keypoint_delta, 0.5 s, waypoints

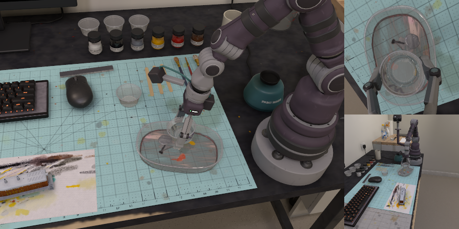R 57 582 493, -21 98 -1, -1 0 100, 55. Camera 653, 5 74 68, 100 -7 0

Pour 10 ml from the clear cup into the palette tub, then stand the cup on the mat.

R513502496516502504514502495
